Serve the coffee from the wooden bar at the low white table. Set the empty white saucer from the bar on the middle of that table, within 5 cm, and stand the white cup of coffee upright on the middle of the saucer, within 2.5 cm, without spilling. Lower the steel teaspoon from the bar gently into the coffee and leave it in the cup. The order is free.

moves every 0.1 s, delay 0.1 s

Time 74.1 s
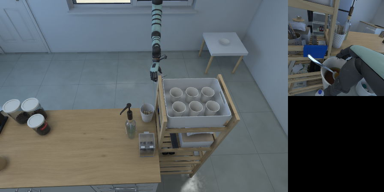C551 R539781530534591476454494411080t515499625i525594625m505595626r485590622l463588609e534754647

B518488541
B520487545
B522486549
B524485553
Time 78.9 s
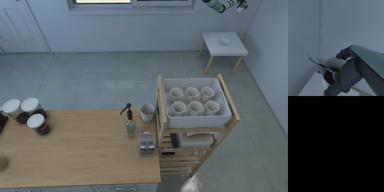C551 R828781868502591541599494510081t514497625i525593625m505594626r485590622l463588609e732754798

Ri499478500m499492500
Ri499478501m499492500
Ri499477501m499492500
Ri499477501m498492500
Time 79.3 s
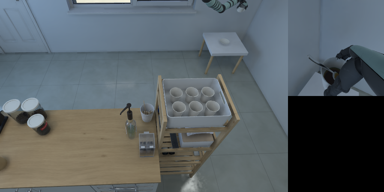C551 R828781868502591541599494510081t514497625i525594625m505594626r485590622l463588609e732754798

Ri499477500m498492500
Ri499477500m498492500
Ri499477500m498492500
R500501500i499477500m498492499
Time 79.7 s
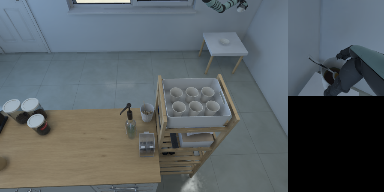C551 R828781868502591541599494510081t514497625i525593625m505594626r485590622l463588609e732754798

R500506500i499477500m498492499e500507500
R500511500i499477500m498492499e500513500
R500515500i499477500m498492500e500517500
R501517500i499478500m498492500e500518500
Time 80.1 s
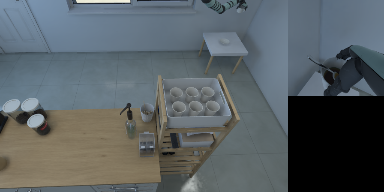C551 R828784868501591541599494510081t514497625i525593625m505594626r485590622l463588609e732757798

R501522500i499478500m498492500e500520500
R500525500i499477500m498492500e499521500
R500522500i499477501m498492500e499521500
R500520500i499477501m498492500e500520500
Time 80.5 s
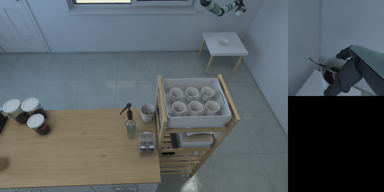C551 R828795868501591541599494510081t514497625i525593625m505594626r485590622l463588609e732768798

R501517500i499477500m498492499e500519500
R500518500i499477500m498492500e500519500
R500517500i499477500m498492500e500519500
R500517500i499478500m498492500e500519500
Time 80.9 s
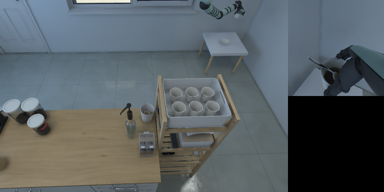C551 R828803868502591541599494510081t514497625i525593625m505594626r485590622l463588609e732775798

R501517500i499478500m498492499e501519500
R501519500i499477500m498492499e501520500
R500520500i499477500m498492499e500521500
R500519500i499478500m498492500e500520500
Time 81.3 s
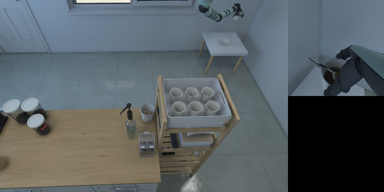C551 R828811868502591541599494510081t514497625i525593625m505594626r485590622l463588609e732784798

R500519501i499478500m498492500e500519500
R501519501i499478500m498492500e500519500
R500519500i499478501m498492500e500520500
R500517500i499478501m498492500e500520500
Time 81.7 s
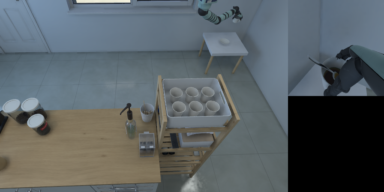C551 R828821868501591541599494510081t514497625i525593625m505594626r485590622l463588609e732792798

R500519500i499478501m498492500e500520500
R501519500i499477500m498492500e500520500
R501519500i499477500m498492500e500520500
R500520500i499477500m498492500e500521500
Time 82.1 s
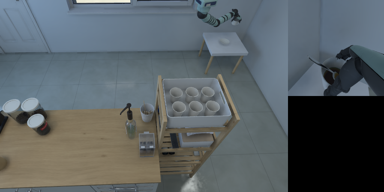C551 R828831868502591541599494510081t514497625i525593625m505594626r485590622l463588609e732804798

R500520500i499478500m498492499e500521500
R500520500i499478500m498492499e500521500
R501517500i499478500m498492499e501520500
R501513500i499478500m498492500e501519500
